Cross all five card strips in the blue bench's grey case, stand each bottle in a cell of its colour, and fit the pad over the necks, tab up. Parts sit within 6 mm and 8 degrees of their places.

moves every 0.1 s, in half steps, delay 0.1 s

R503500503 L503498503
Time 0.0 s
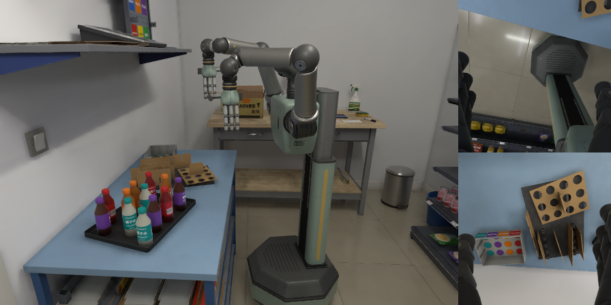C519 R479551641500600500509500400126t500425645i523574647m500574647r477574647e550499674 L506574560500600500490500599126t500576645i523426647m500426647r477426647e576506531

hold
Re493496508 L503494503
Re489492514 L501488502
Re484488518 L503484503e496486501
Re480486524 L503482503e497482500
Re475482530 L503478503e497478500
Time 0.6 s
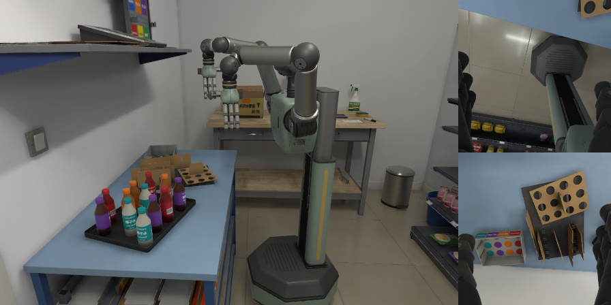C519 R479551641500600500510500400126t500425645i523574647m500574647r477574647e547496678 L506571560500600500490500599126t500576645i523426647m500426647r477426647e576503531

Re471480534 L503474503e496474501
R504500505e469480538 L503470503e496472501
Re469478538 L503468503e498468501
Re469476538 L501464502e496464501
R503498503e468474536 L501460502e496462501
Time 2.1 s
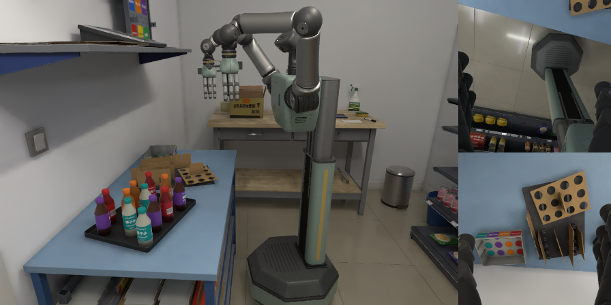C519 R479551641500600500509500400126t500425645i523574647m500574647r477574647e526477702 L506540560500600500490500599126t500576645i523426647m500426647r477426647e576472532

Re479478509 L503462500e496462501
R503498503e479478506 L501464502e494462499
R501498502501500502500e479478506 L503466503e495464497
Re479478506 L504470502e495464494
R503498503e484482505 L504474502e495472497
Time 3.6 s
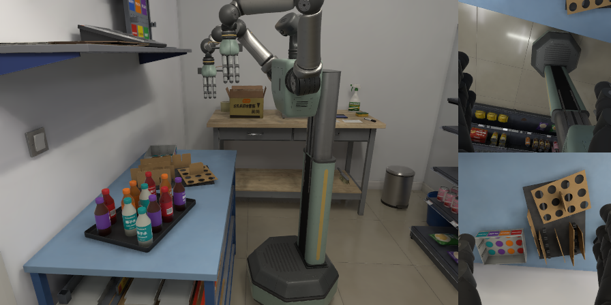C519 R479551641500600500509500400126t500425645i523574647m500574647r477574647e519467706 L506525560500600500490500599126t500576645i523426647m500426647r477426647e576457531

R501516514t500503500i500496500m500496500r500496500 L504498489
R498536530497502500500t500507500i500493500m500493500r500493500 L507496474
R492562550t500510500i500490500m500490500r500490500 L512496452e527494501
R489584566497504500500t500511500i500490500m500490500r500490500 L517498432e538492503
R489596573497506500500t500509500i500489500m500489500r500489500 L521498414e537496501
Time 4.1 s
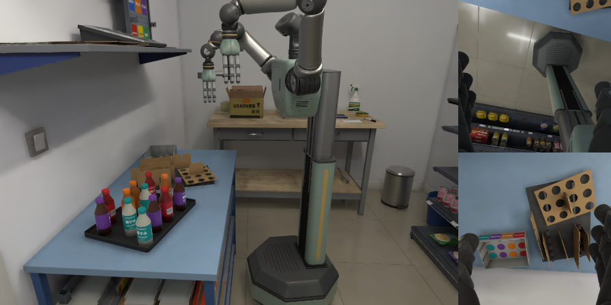C519 R477562649500600499508499400115t500432646i523565647m500565647r477565647e515474716 L508525551500600500490500599126t500576645i523426647m500426647r477426647e582457530

R491598574496504501500t500508500i500489500m500489500r500489500 L521498406e530500499
R489600576496504501500t500506499i500489499m500489499r500489499 L524498399
R489600576497506500500t500506499i500489499m500489499r500489499 L522498397
R490590567498504501500t500506499i500489500m500489500r500489500e486566553 L520498407
R491574556498504501500t500508499i500489500m500489500r500489500e491560546 L518498424
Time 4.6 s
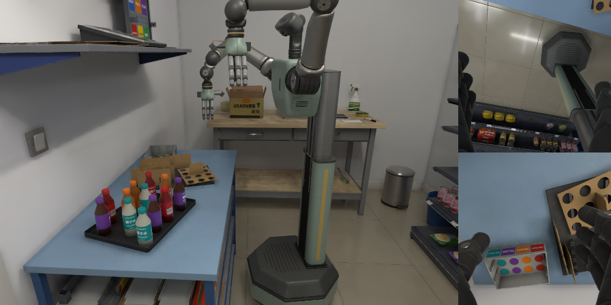C519 R474590669500600496502496400089t500443645i523549646m500549646r477549646e511491732 L513525525500600501490499599126t500576645i523426647m500426647r477426647e589458529

R495556545t500509499i500488500m500488500r500488500e493552536 L515498442
R498536530498502501500t500510500i500488500m500488500r500488500e494546528 L511498463
R501516514t500510500i500488500m500488500r500488500 L507498484
Rt500510500i500488500m500488500r500488500
Rt500510500i500488500m500488500r500488500 L503498500498500501500
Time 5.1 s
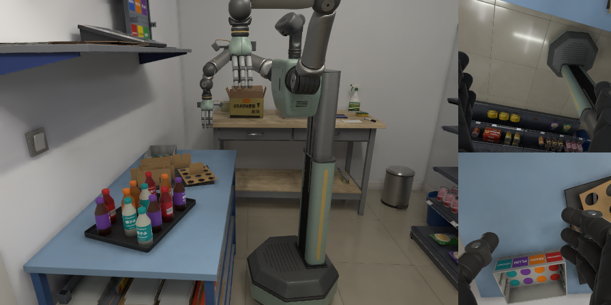C519 R472601678500600495501495400061t500454645i523533647m500533647r477533647e510500739 L516525513501600500490500599126t500576645i523426647m500426647r477426647e590458528

Rt500510500i500489500m500489500r500489500
Rt500511500i500495500m500495500r500495500
Rt500512500i500496500m500496500r500496500
Rt500512500 L503498503
R503496503t500511500 L504496505
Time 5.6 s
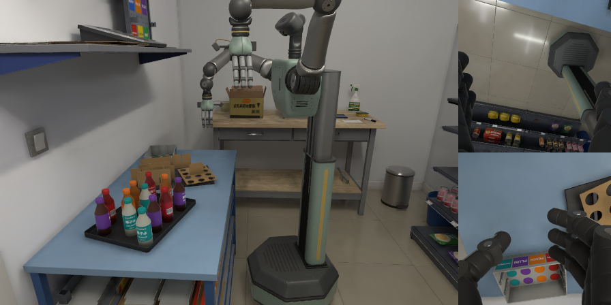C519 R472601677500600495501495400036t500468645i523522647m500522647r477522647e510500739 L516525513500600500490500599126t500576645i523426647m500426647r477426647e590458528

Rt500505499i500496499m500496499r500496499
Rt500501500i500499500m500499500r500499500
Rt500502500i500501500m500501500r500501500
Rt500504499i500499500m500499500r500499500
Rt500500501i500501500m500501500r500501500 B501501504
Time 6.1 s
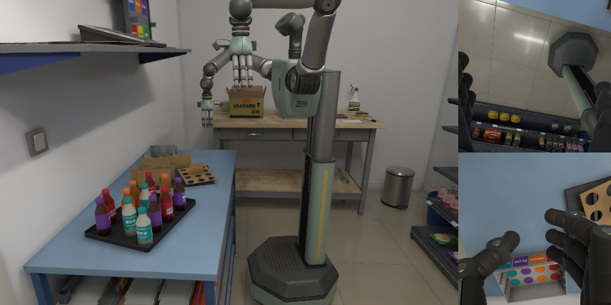C519 R472601678500600495501495400026t500476644i523520646m500520646r477520646e510500739 L516525514500600500490500599126t500576645i523426647m500426647r477426647e590458528

Rt500501500 B505504516
Rt500505498i500498499m500498499r500498499 B511508532
Rt500501500i500501500m500501500r500501500 B516511548
Rt500502500i500499500m500499500r500499500 B520514559
Rt500504499i500498500m500498500r500498500 B522516565
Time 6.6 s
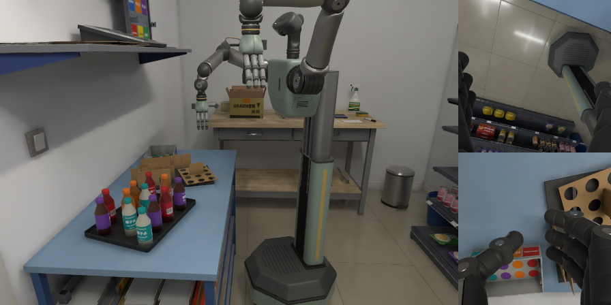C519 R462601655500600494515494401024t500478644i523519646m500519646r477519646e490500720 L528524498500600499476501597126t500576645i523426647m500426647r477426647e599458523

Rt500507498i500496499m500496499r500496499 B522516564
R507496502t500499501i500502501m500502501r500502501 B520516563
Ri500503501m500503501r500503501 B517513552
B513509540
B508505525
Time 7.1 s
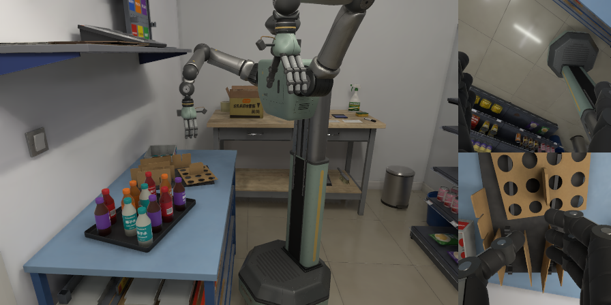C519 R453601614501600495535495406023t500479645i523520647m500520647r477520647e467500686 L550525475500600500456500590126t500576645i523426647m500426647r477426647e615458516

hold
hold
hold
hold
hold
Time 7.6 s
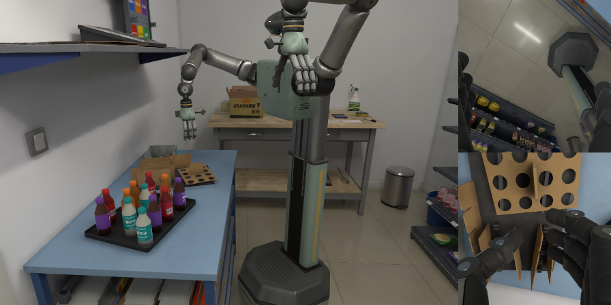C519 R452601613501600495537495407025t500478645i523520647m500520647r477520647e465500683 L552524476500600500455500589126t500576645i523426647m500426647r477426647e616458516

R493514513500502500500
R481532534499504498500
R468552559496508498500e496556552
R456570579493510498500
R452580590493510498500e508570571
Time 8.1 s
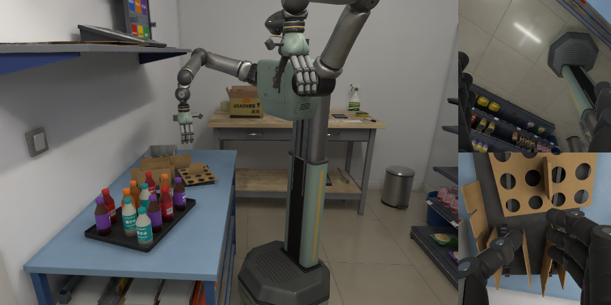C519 R445612624503600493531492405025t500478645i523520647m500520647r477520647e465510694 L552525475500600500455500589126t500576645i523426647m500426647r477426647e616458515

R452576587495510497500e511566558
R458562575496508498500
R467544560498506501500
R476526543e508528522
R485514530
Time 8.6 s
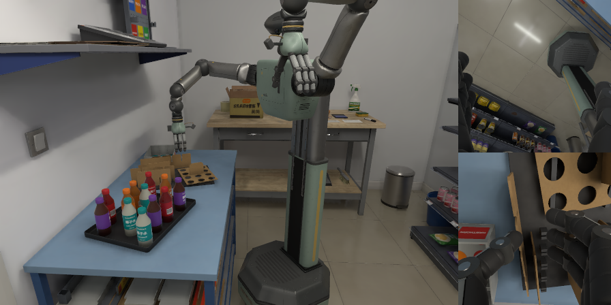C519 R434627643503599489525489404025t500478645i523520647m500520647r477520647e468522706 L552524475500600500455500589126t500576645i523426647m500426647r477426647e616458516

R494504515500500500500
hold
hold
hold
hold
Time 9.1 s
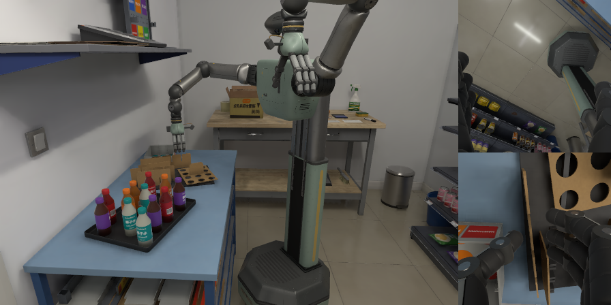C519 R433628644504599490525489404025t500478645i523520647m500520647r477520647e468523707 L552525475500600500455500589126t500576645i523426647m500426647r477426647e616458516

hold
hold
R503498500
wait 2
R501510502498500501500t500502500i500498500m500498500r500498500
R501524504t500505500i500495500m500495500r500495500
R501532504
R501532502t500505500i500495500m500495500r500495500
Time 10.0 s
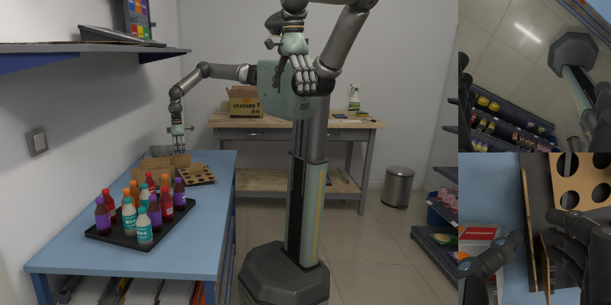C519 R433632645503599489525489404020t500480645i523518647m500518647r477518647e468525706 L552524475500600500455500589126t500576645i523426647m500426647r477426647e616458516

R503524500t500505500i500495500m500495500r500495500
R503514500t500505500i500495500m500495500r500495500
R503506500t500505500i500495500m500495500r500495500
Rt500505500i500494500m500494500r500494500
Rt500505500i500494500m500494500r500494500
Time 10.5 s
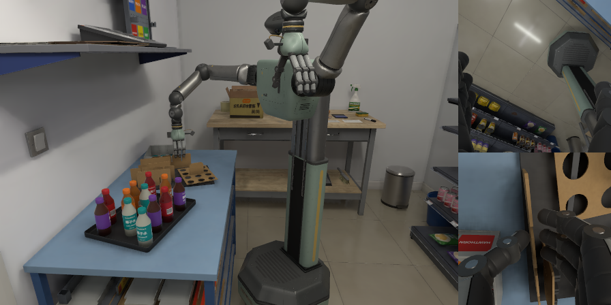C519 R433637645503599489525489404007t500487645i523511647m500511647r477511647e467527706 L552524475500600500455500589126t500576645i523426647m500426647r477426647e616458516

R501498502t500505500i500494500m500494500r500494500
Rt500505500
Rt500505497i500497498m500497498r500497498
R501496502t500515492i500493496m500493496r500493496
R501488502t500523485i500488493m500488493r500488493
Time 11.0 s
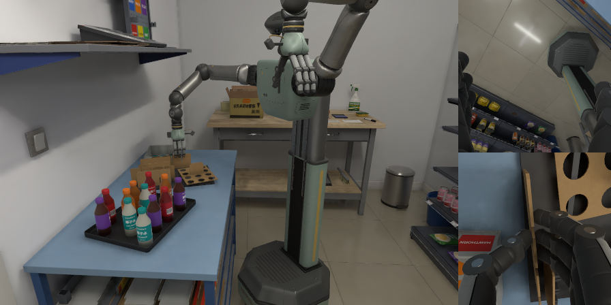C519 R433637645503599489525489404000t500490645i523507647m500507647r477507647e467527706 L552524475500600500455500589126t500576645i523426647m500426647r477426647e616458516

R503468500t500524485i500487493m500487493r500487493
R503448500t500524486i500487494m500487494r500487494
R503420500 L504498502
R501400502t500523487e513460516
R500412503500504500500e510462510
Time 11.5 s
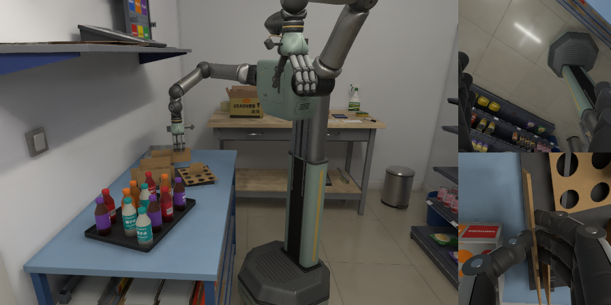C519 R433623645503599489525488404000t500492644i523506646m500506646r477506646e470521710 L552524475500600500455500589126t500576645i523426647m500426647r477426647e616458516

R495440507502508499500
R484472513502512499500
R473492517500520500500
R466502522500536497500
R466504525500552497500
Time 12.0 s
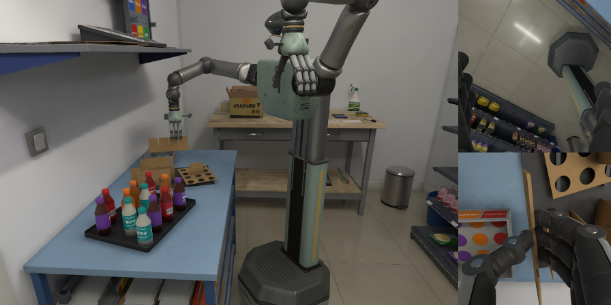C519 R428612648502599489512488401000t500492644i523506646m500506646r477506646e471518711 L552525475500600500455500589126t500576645i523426647m500426647r477426647e615458516

R465502526500562497500
R459502528500564497500
R453504531502564499500
R451504532500562500500e493500488
R451504532499564498500e492502486
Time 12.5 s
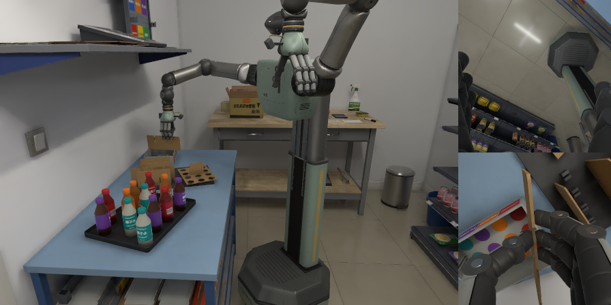C519 R416613656498599489454489412000t500492644i523506646m500506646r477506646e470520710 L552524475500600500455500589126t500576645i523426647m500426647r477426647e616458516

R452502533499564498500
R452504533499564498500
R451502532499562498500
R453504531499564498500
R454504529500562500500
